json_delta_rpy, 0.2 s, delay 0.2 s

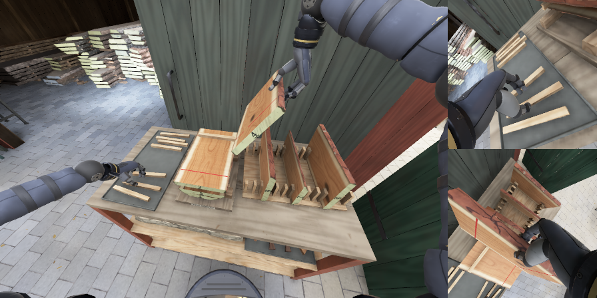R 620 -176 1280, 11 60 -79, -14 -78 -61, 17, tips 16 27 125, 21 60 126, 7 59 125, -13 57 121, -26 54 108. L 518 392 913, 0 0 -100, -98 22 0, 28, tips 15 -25 124, 24 -68 125, 6 -68 125, -10 -41 65, -22 -39 59. Base. Head 0 45. Camera 134 0 1498, 71 0 -71, 0 -100 0

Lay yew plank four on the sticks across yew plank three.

{"right": {"grip": 0.02}, "left": {"position": {"x": -0.4, "y": 0.8, "z": -0.4}}}
